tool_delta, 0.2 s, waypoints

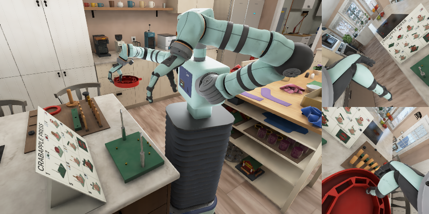R -276 396 1026, 4 100 2, -94 4 -35, 29, tips 11 16 105, 16 58 105, 3 58 105. L 7 220 474, 0 100 0, 78 0 63, 81, tips 13 10 103, 18 -89 104, 3 -90 105. Base. Camera 644, 0 49 87, 100 -1 0

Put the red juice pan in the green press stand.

R544507491501500501485t507546475i501471487m501485495 L499499501500500500500 B500500500
